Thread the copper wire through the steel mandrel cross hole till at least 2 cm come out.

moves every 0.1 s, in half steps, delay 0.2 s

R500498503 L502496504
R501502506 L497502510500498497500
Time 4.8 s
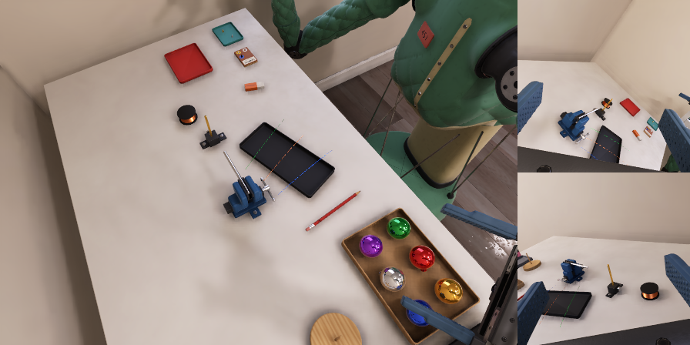C558 R482614472463507407407500537110e526730549 L543598280415507553547463580110e670690264

R499510512 L489510525499494492500
R496524522502500501500 L480522547499486484500
R492538531504502501500 L470534568498480476500
R489548539506502499500 L464542580496476472500
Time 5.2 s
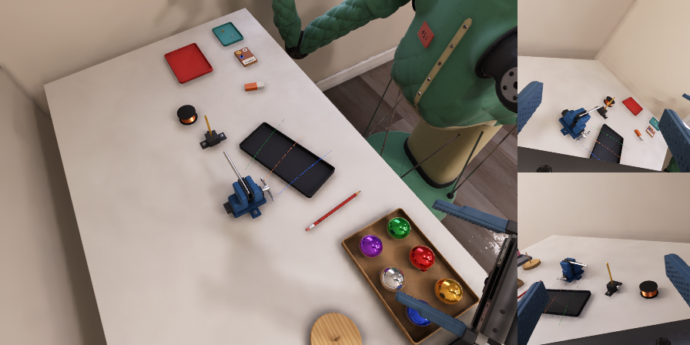C558 R481616473463507407407500537110e528731549 L541600283414510550543461582110e671688264

R488550541504502501500 L461546583495474469500
R487548535504502501500e542528506 L462550582495474469500
R488542531504502501500e536522504 L462550579497476470500
R492532524504500501500e526516505 L466546574499478472500
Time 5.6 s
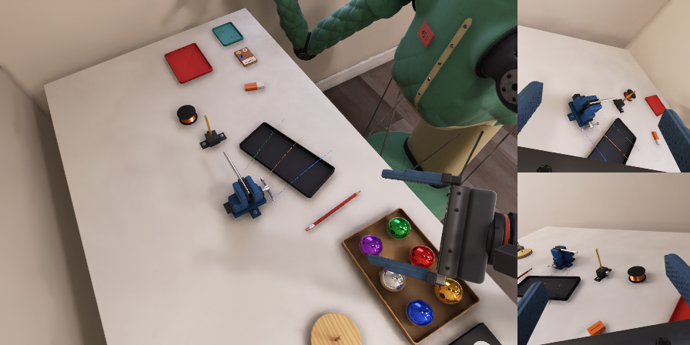C558 R479626480462510408408499539110e537736553 L533609299411529534520457588110e678674260

R497518518 L473538564498480476500
R500510510503500500500 L476536559497482478500
R500504507 L479534556497482478500
L477534555498482479500e469318505
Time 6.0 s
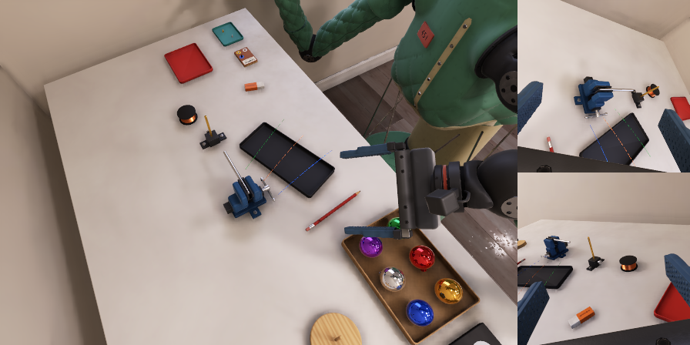C558 R477632484461512409408497539110e543740554 L526619313414547520497457590110e679646255

R500498503 L477536558498482479500e452326512
L476538559497482478500e433326520
L475538561497482478500
L474542563498482476487
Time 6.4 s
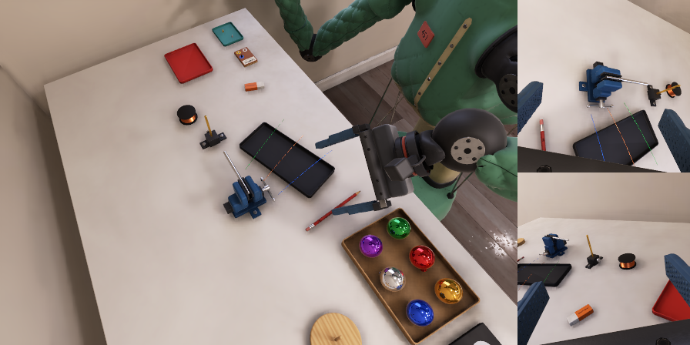C558 R477632485461513409408497539110e544740555 L521627324420560508479460589110e674611256

L474542563498480476500
L474544563499480474476
L473548564497478473500
L474552565497478473487
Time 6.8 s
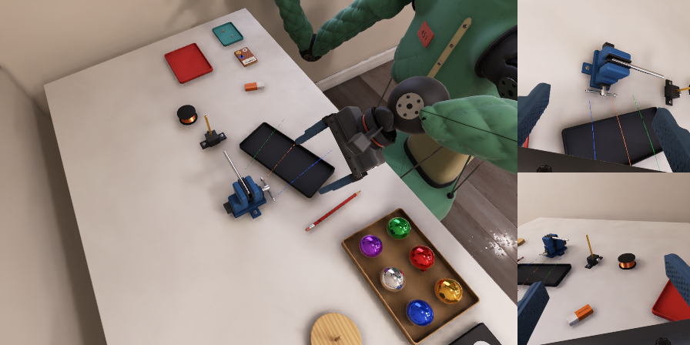C558 R477632485461513409408497539110e544740555 L515637337432573496460467586087e656577264

L473556567497478473500
L471562570497476470488
L470564568497476470500
L471568566498476469487e341470589
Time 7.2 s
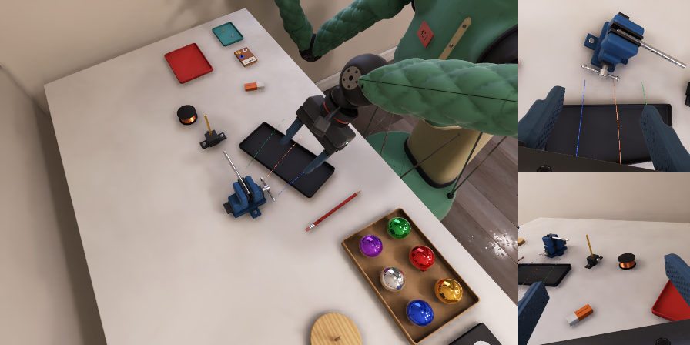C558 R477632485461513409408497539110e544740555 L509649350449584485441478578062e627553280

L476564557499476472500e354512557
L480560545498480476487e371560514
L488546531499484482500e401578487
L494530515501490488500e436564485
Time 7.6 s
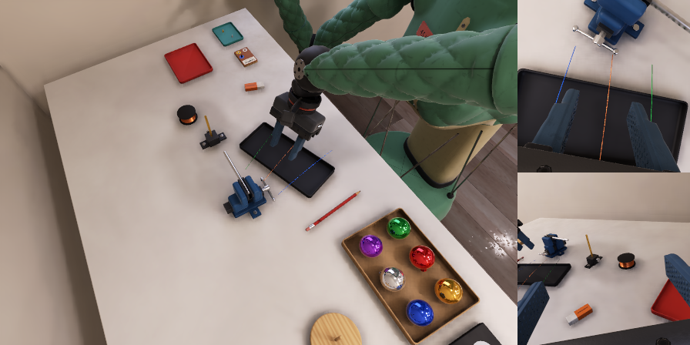C558 R477632485461513409408497539110e543740555 L503663364471593476426494567036e597546297

L500510507501496496500e466536492
L502502504
hold
hold
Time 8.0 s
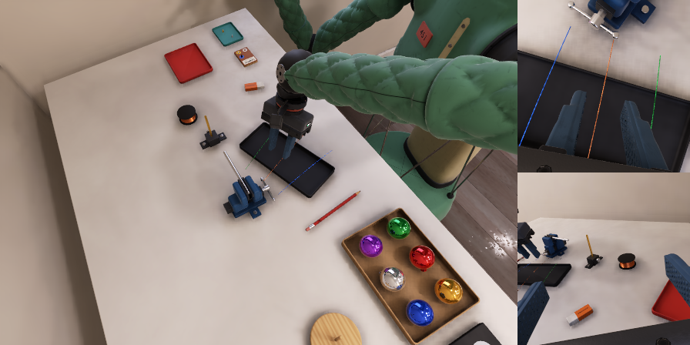C558 R477632485461513409408497539110e543740555 L501669367480594474421500562034e583557295

hold
hold
L502496497
R505494496 L505494496
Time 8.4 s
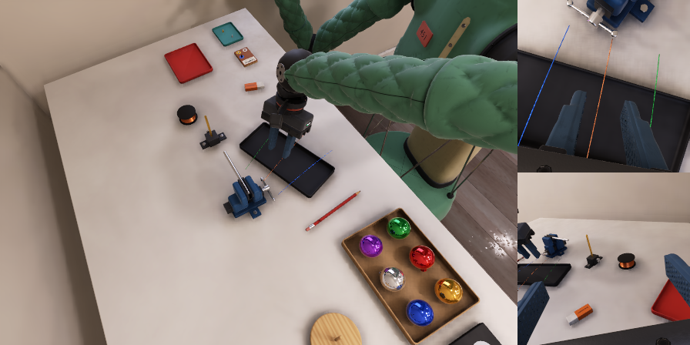C558 R477632485461513409408497539110e544740555 L501669367479594474422500562034e583558294

R506494495
R505494496
L501498498
hold
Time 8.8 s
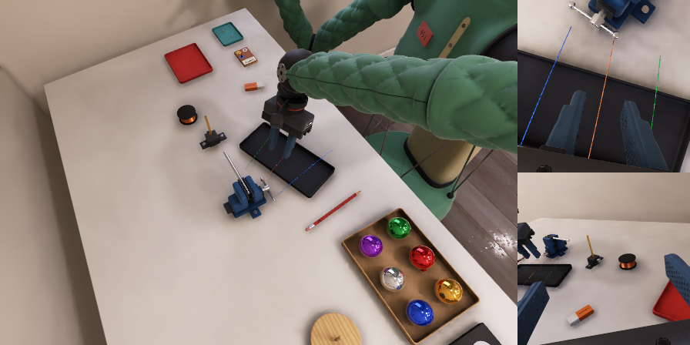C558 R477632485461513409408497539110e543739555 L501668367479594474422500562034e584558294

L501500498500500500485
L501512496501500498500e485534484
L498526493504500498500e478560469
L495540489505500496500e475564469
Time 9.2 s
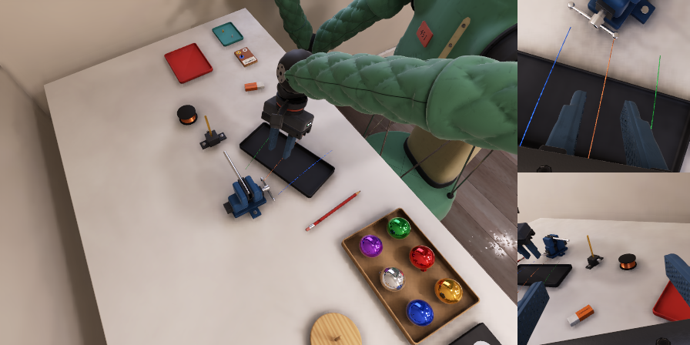C558 R477632485461513409408497539110e543739555 L501669367479594474422500562034e583558294

L494546491505500496500e475548484
L498542496e475534494
L500532497503500500500
R503496500 L500520497
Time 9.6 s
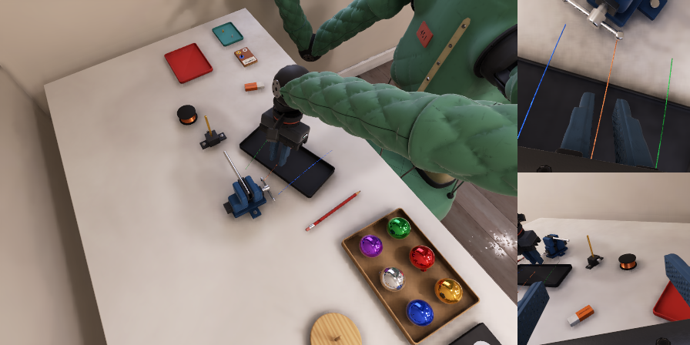C558 R477632484461513409408497539110e543739555 L500677365482596477421500562019e580568289

L501512496
L501504498
hold
hold
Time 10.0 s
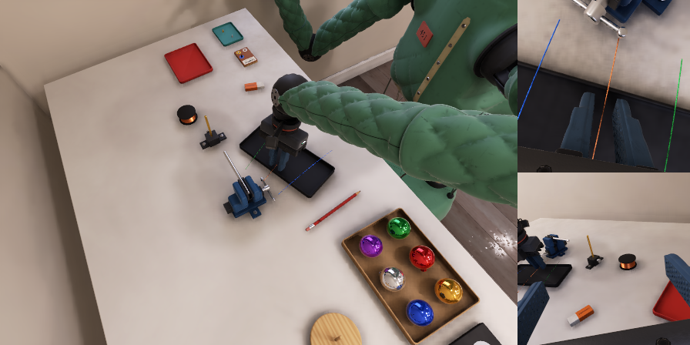C558 R477632484461513409408497539110e543739555 L499682365482596478422500562019e578571288

L503498500500500500481
hold
hold
hold
hold
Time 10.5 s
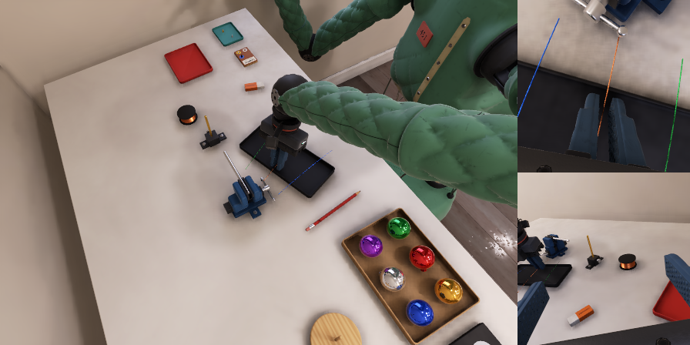C558 R477632484461513409408497539110e543739555 L499682365482596478422500562001e578571288

hold
hold
hold
L503496500
L502496501
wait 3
